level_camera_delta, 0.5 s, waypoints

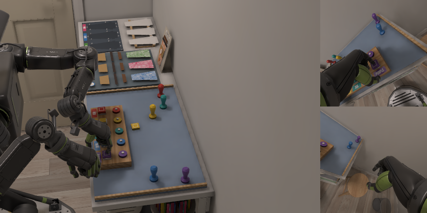R -212 1018 949, 0 100 0, 100 0 4, 27, tips 15 18 124, 15 76 126, 6 43 74, -10 40 66, -22 39 59. L -210 1171 1208, -9 100 -2, -99 -10 -13, 27, tips 15 -18 124, 15 -77 126, 7 -43 74, -10 -40 66, -21 -39 59. Base. Camera 2046, 1 62 78, 100 -1 0

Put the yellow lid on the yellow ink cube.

R501500501500500500499t500500500i501500500m500500499r500500500l500500500 L550492584498568498499t500501500i500501499m500500500r500500500l500500500 B500500500
